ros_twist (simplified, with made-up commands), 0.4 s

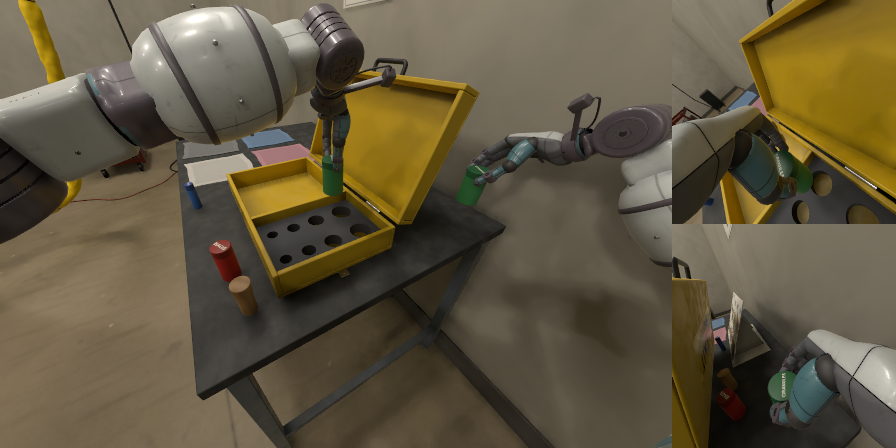R 635 -586 172, 39 55 -74, 81 -58 0, 48, tips 21 23 153, 29 91 155, 5 92 155. L 782 -241 210, 0 0 -100, -96 26 0, 46, tips 22 -25 153, 30 -90 154, 6 -93 155. Base. Head -22 38. Camera 259 -33 437, 73 -29 -62, -37 -93 0

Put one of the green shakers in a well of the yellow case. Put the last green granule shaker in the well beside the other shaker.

right_twist: {linear: {x: -0.101, y: 0.038, z: 0.020}, angular: {x: 0.00, y: 0.00, z: 0.00}}
right_gripper: {position: 0.033}
right_thumb: {thumb_x: 0.000, thumb_y: 0.000, thumb_z: 0.000}
right_index: {index_x: 0.000, index_y: 0.000, index_z: 0.000}
right_middle: {middle_x: 0.000, middle_y: 0.000, middle_z: 0.000}
left_twist: {linear: {x: -0.015, y: -0.046, z: -0.085}, angular: {x: -0.01, y: 0.00, z: -0.04}}
left_gripper: {position: 0.031}
left_thumb: {thumb_x: 0.000, thumb_y: 0.000, thumb_z: 0.000}
left_index: {index_x: 0.000, index_y: 0.000, index_z: 0.000}
left_middle: {middle_x: 0.000, middle_y: 0.000, middle_z: 0.000}
cmd_vel: {linear: {x: 0.000, y: 0.000}, angular: {z: 0.000}}
head: {pan: 0.00, tilt: 0.00}
